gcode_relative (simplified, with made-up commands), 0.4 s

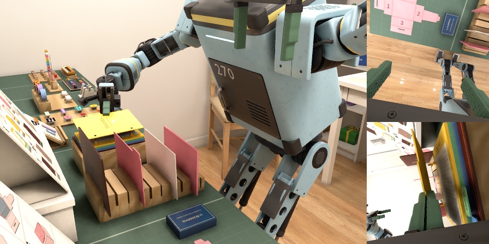R 459 -185 124, 33 93 -14, 0 -15 -99, 1. L 329 353 402, 0 0 -100, 0 -100 0, 110. Base. Camera 738 810 506, -45 -81 -38, -87 49 0

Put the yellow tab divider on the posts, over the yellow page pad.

T1 G91 G1 X0.0 Y0.0 Z-7.0 A0.0 B0.0 C0.0 S0.0
